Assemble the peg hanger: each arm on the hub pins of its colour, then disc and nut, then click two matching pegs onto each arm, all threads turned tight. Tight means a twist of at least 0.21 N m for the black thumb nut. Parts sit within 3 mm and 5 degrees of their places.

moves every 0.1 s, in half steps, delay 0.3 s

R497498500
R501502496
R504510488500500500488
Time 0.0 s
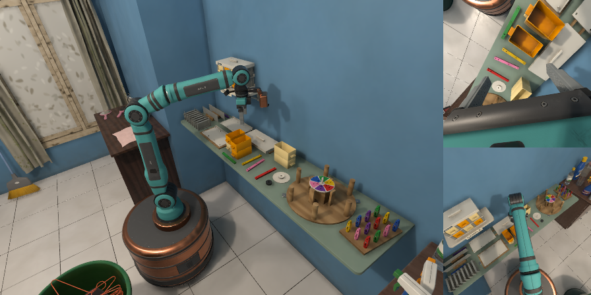C533 R510651545500600500519500598110

R512532479500504500500
R519562469500510500475
R527596460500518500500
R533624449500528500468
R535640446500534500500
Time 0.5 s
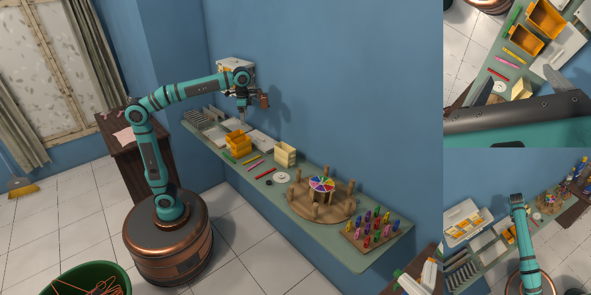C533 R511653544500600500519500598098

R534648448498540499471
R530650453498538499500
R527652457498536499493
R519636467500528497500
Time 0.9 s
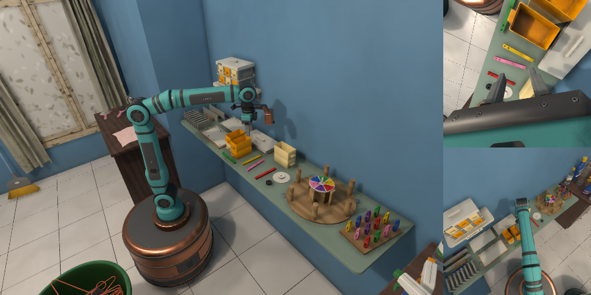C533 R516673536499600500534500594045

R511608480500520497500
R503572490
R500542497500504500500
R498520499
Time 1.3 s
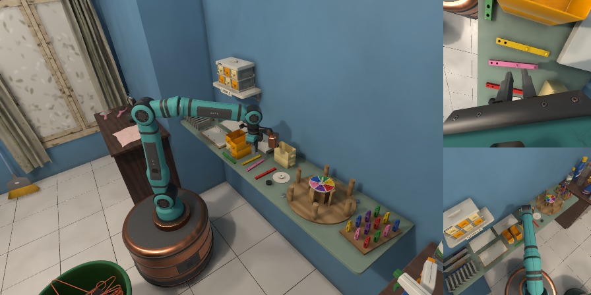C533 R522700528499600500553500585017

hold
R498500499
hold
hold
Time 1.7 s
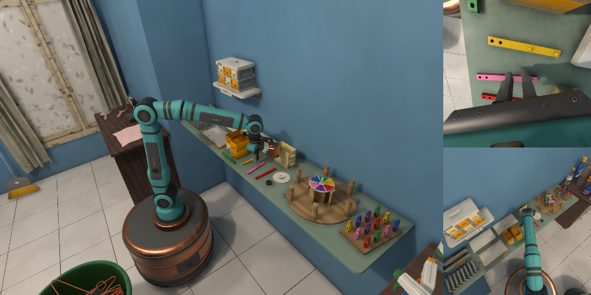C533 R522710527500600500557500582017

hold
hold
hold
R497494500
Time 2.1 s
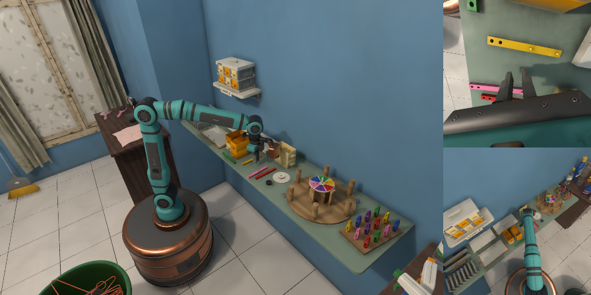C533 R522711527500600500557500582017

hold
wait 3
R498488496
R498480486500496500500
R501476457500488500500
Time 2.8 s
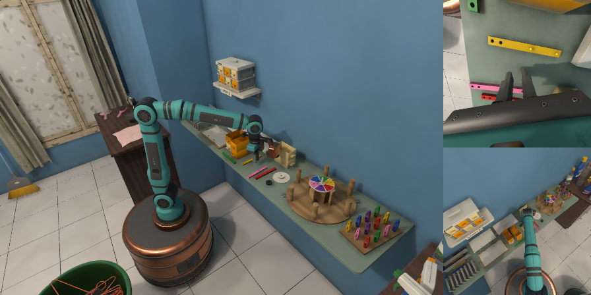C533 R522710527500600500557500582017

R504482431500478500500
R507496421500476500500
R507508431500480500500
R502516456498488499500
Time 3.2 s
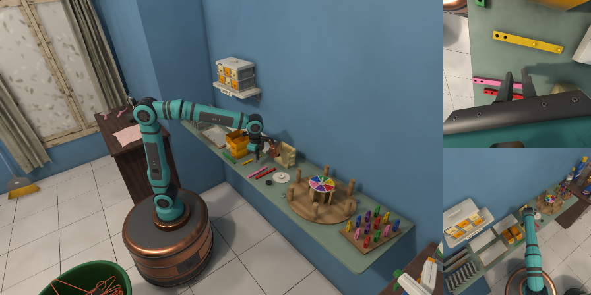C533 R523708523500600500554500584017

R500516477498494499500
R498510493
hold
hold
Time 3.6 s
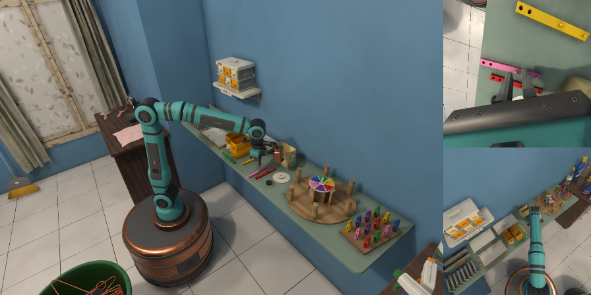C533 R524709512500600500544500590017

hold
R498502499
R498506499
R498514499
R498518499
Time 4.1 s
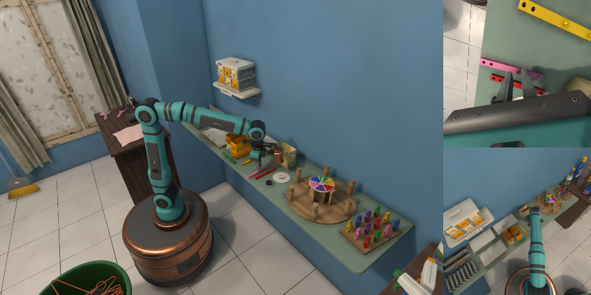C533 R524710511500600500543500590017

R498518499
R497514500
R499506502
R499500502500498500500
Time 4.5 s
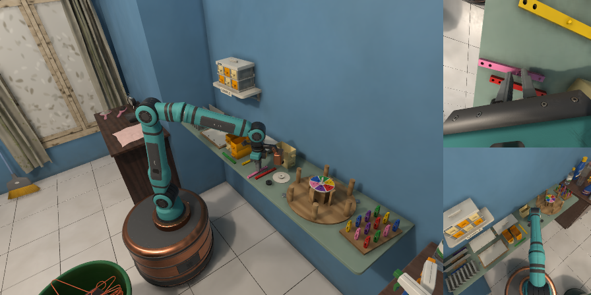C533 R524713511500600500543500590017

hold
R498498499500500500483
hold
hold
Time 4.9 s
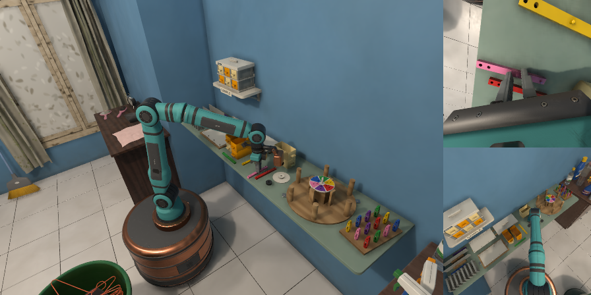C533 R524715511500600500543500590017

R499498502
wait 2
R497492500
R497484500
R498466499500498500500
R500446497500490500500
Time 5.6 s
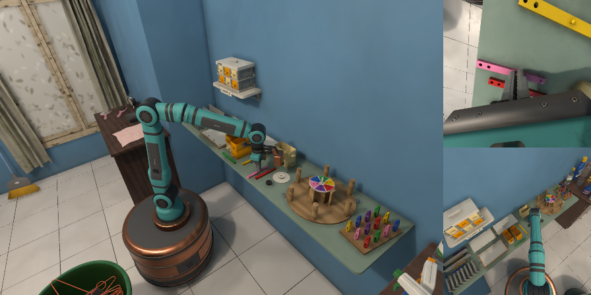C533 R524715511500600500543500590003

R498412486500464500500
R501388470500432500500
R502394443500410500500
R507422421500400500500
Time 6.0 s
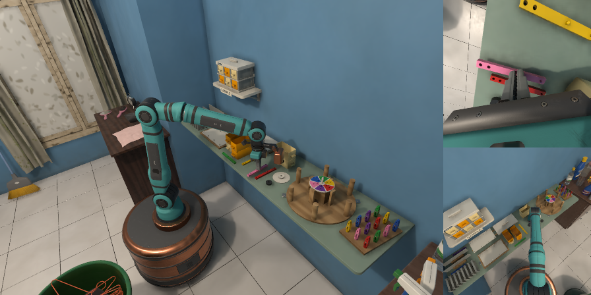C533 R524710511500600500542500591003

R515454407500396500500
R524472404500396500500
R532482405499396502500
R539484410499396502500
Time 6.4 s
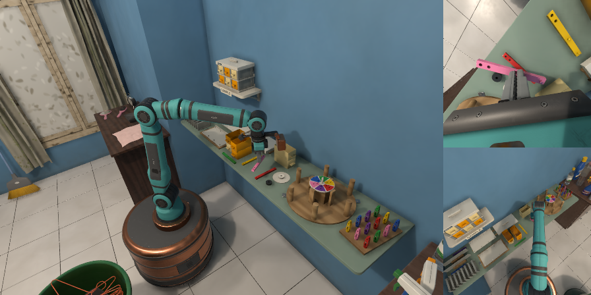C533 R525693503500600500496500600003

R545484415500394500500
R548484421500394500500
R553484422498394499500
R560484422498396499500
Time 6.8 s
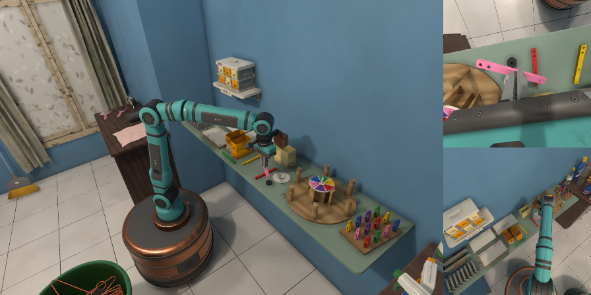C533 R530689486500600500437500578003

R567484420498396499500
R575482422500396500500
R590484426500398500500
R601486432499406502500
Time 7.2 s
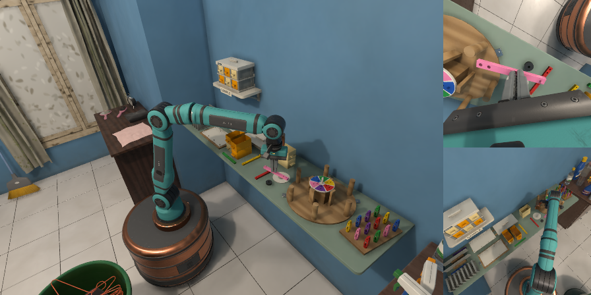C533 R539686472500600500403500524003

R591496447497432500500
R569506465498460499500
R537510483498484499500
R515510494
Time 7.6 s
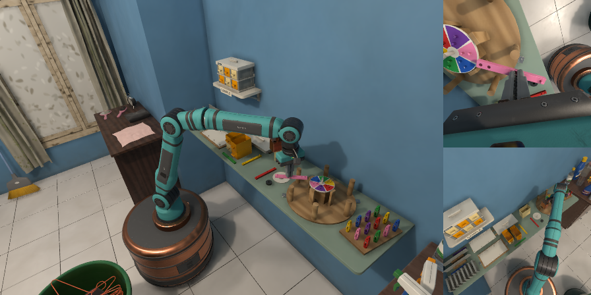C533 R554684459500600501407500464003

hold
R500502503
hold
hold
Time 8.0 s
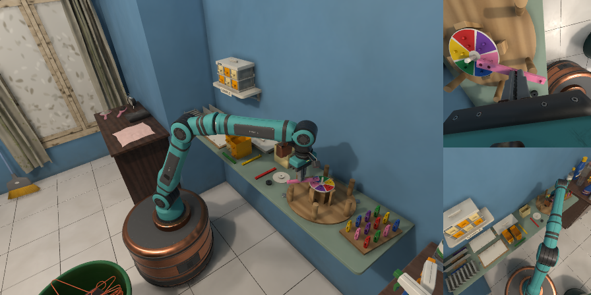C533 R564686453500600500415500448003

hold
hold
R499496504
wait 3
R499500502
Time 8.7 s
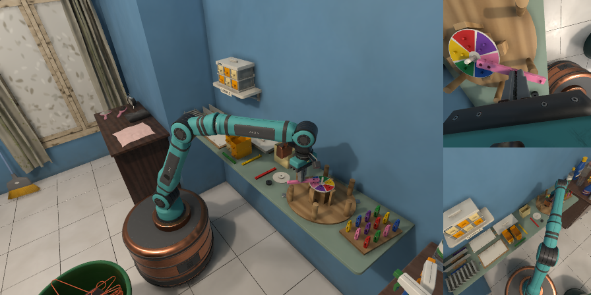C533 R564686453500600500415500448003

R499504502
R499510502
R499514502
R499518502
R499518502
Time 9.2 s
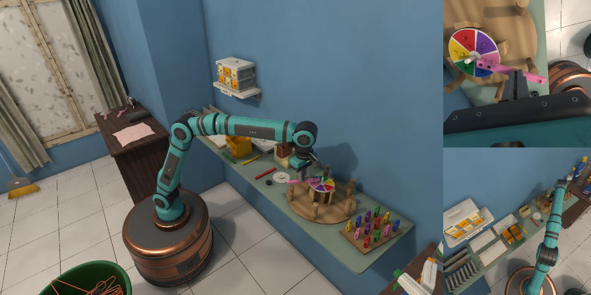C533 R564686454500600500415500448003

R499512502
R499506502
hold
hold
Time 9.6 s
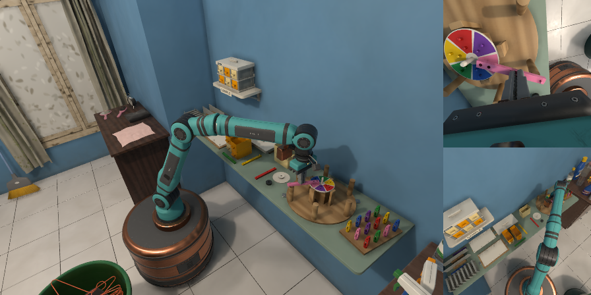C533 R564690454500600500415500448003

hold
R499498502500500500510
hold
hold
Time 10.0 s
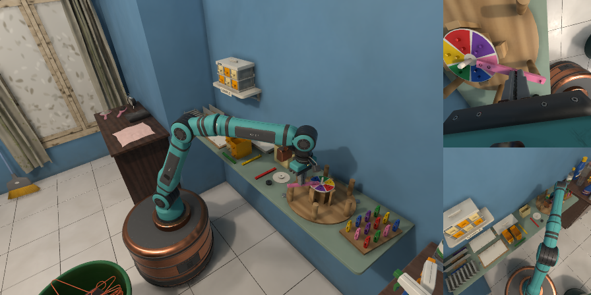C533 R564691454500600500415500448003

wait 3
R497492503
R497486503
R496476505
R490470512
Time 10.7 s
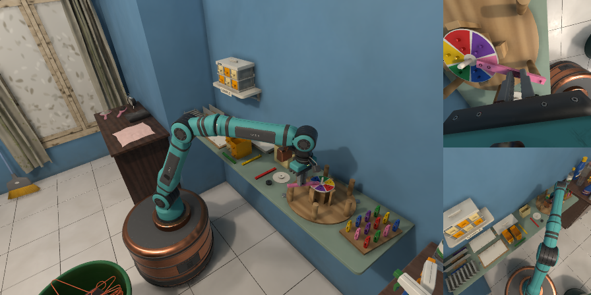C533 R564691453500600500415500448013

R465478541504500501500
R436492574507500503500
R411508601512500507500
R399520614517500511503
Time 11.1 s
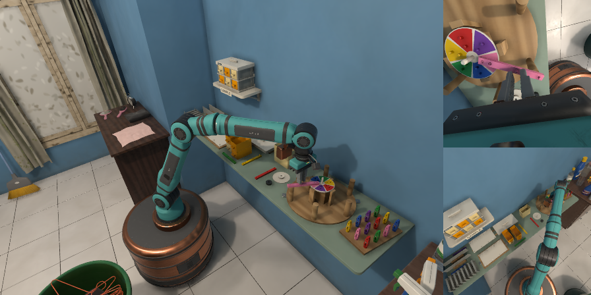C533 R564688454500600500415500448013

R396528617524500514500
R395528621527498517500
R395526621529498518500
R392526621531500519500
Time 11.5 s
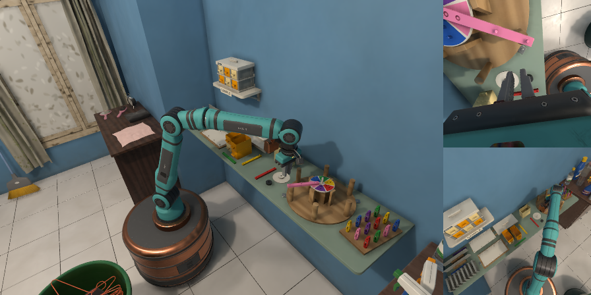C533 R549690471495600508415500448016

R392526621532500521500
R392526621532500521500
R395526621532500521503
R394526620531500519500
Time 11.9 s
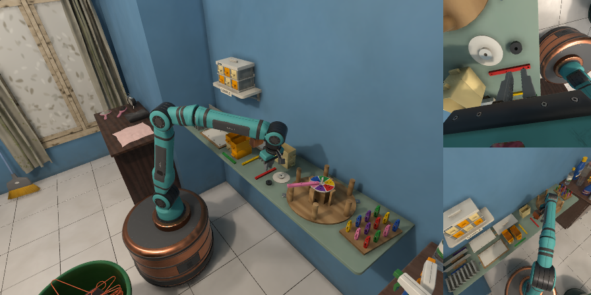C533 R530695492485596525415500447016

R394524620529500518500
R395524618527500517500
R397524615524500514500
R406526607521500512500
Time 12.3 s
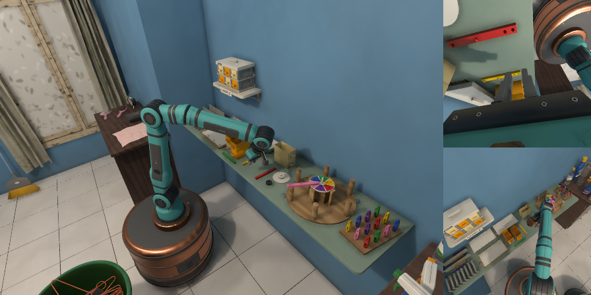C533 R512700513474587541415500447019

R425528584514500508500
R449528557509500505500
R472526529
R486518514
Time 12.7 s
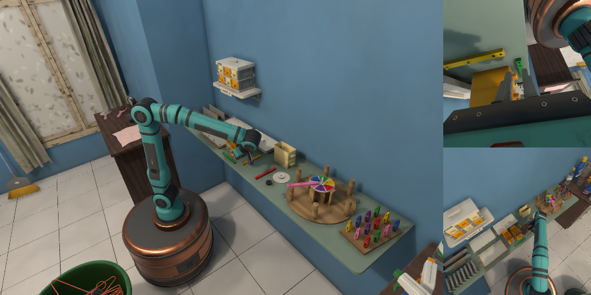C533 R495705533468579553415500447019

R493510505
hold
hold
hold
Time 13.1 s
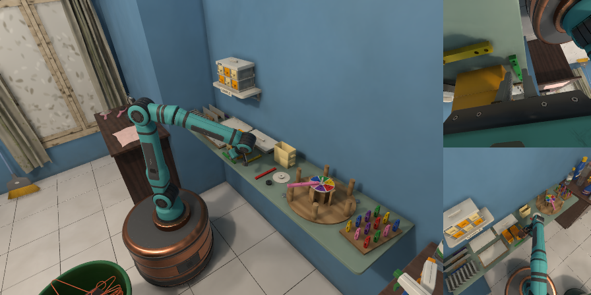C533 R490709538466577555415500447019

hold
hold
hold
R498498499
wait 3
R500506500
R502512501
R502522501
R499526502
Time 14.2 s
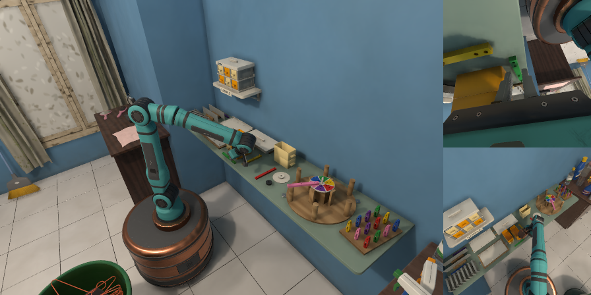C533 R490710538466577555415500447019

R497524500
R497516500
R500508500
hold
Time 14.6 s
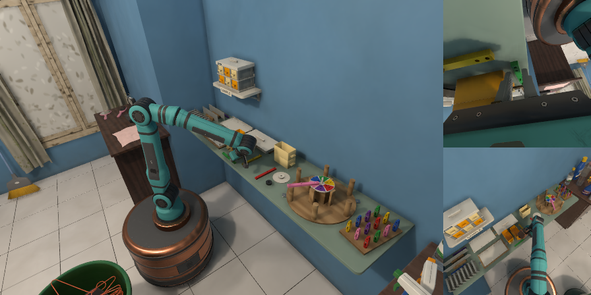C533 R490713538466577555415500447019

hold
R497498500500500500480
hold
hold
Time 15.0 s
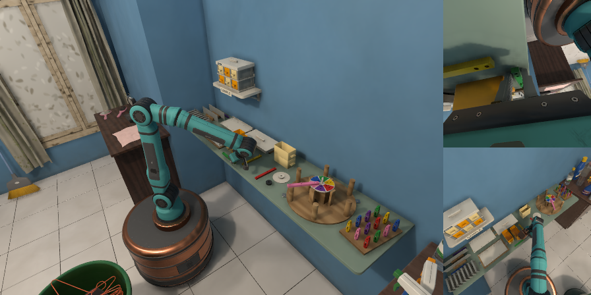C533 R490716538466577555415500447019

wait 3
R500492500
R500486500
R498470499
R500456490
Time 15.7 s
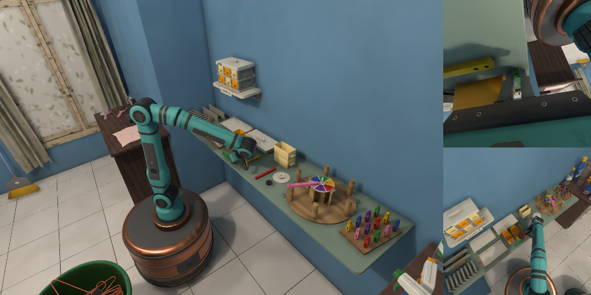C533 R490716538466577555415500447013

R505438455500506500500
R514430416500514500500
R521436378500522500500
R529450362500526500500
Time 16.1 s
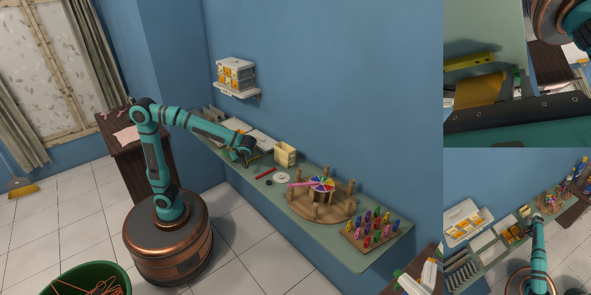C533 R490712538466577555415500447013

R547460358499530502500
R569464366499534502500
R596464380499538502500
R615466392500540500500
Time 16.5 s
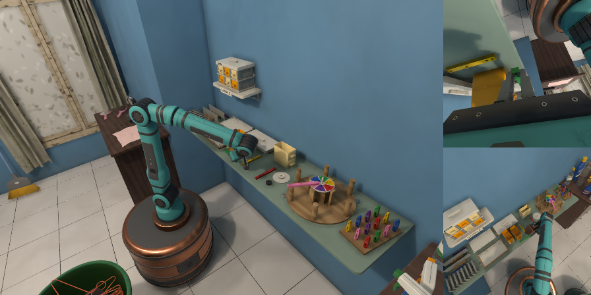C533 R494701520473577558410501457013

R626466401498542499500
R629466403498544499500
R630466405500546497500
R630466405501546498500
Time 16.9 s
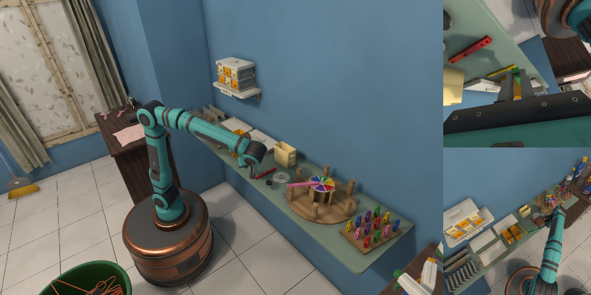C533 R509694498485576563403499477013

R635466408501544498500
R639466417500544500500
R648468434498542499500
R654472452500540497500
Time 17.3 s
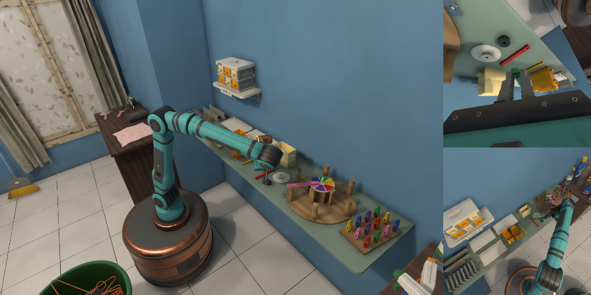C533 R531689481502577564400500504013

R660474467500536497500
R662476474500534497500
R657486477500530497500
R643500481500524497500
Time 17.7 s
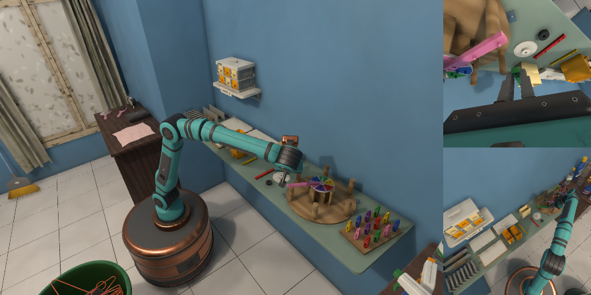C533 R556683468517577562404499528013

R601520486
R559532494501508498500
R523530500
R506522505
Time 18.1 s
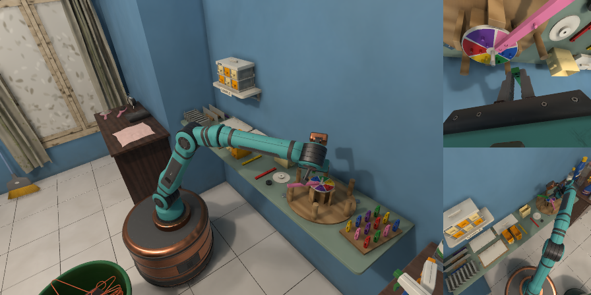C533 R583681462529577557411499545013

hold
hold
R499498502
hold
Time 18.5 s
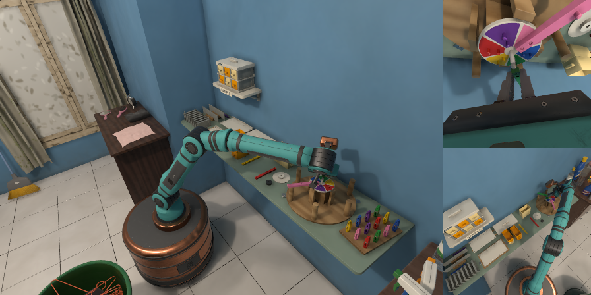C533 R591686461531576557412500548013

hold
R499500502
R497504503
R497510503
R497516503
R497518503
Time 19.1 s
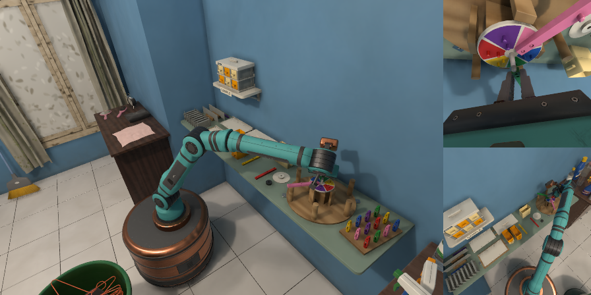C533 R591687461531576557412500548013

R499518502
R499512502
R499508502
hold
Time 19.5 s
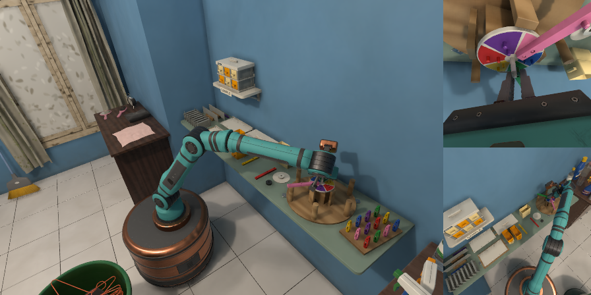C533 R591690461531576557412500548013

hold
hold
R499498502500500500510
hold
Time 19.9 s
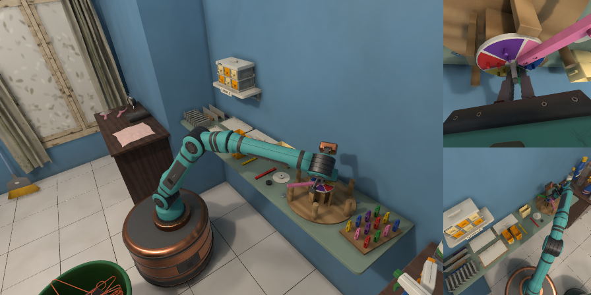C533 R591692461531576557412500548013

hold
hold
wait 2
R497494503
R499486504
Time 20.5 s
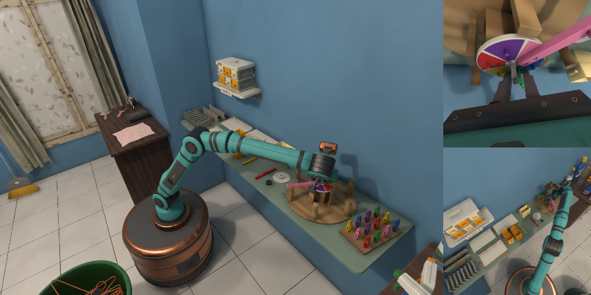C533 R591692461531576557412500548023

R499472507
R495460516
R470452547
R441450580
R412456609
R398466618
